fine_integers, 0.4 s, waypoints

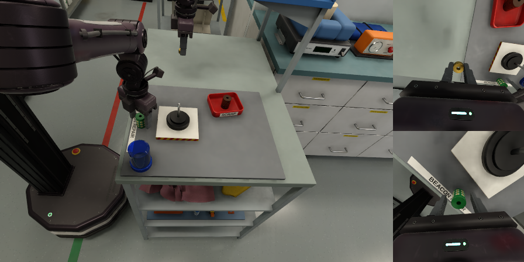R 405 -46 889, 0 0 -100, 82 -57 0, 58. L 527 202 1006, 0 0 -100, 9 -100 0, 24. Base. Camera 530 -503 1436, 9 61 -79, 99 0 11
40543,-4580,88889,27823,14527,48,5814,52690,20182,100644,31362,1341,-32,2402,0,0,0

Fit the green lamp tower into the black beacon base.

40576,-4510,88924,27826,14531,52,2414,52684,20182,100665,31355,1341,-36,1302,-1,14,-4
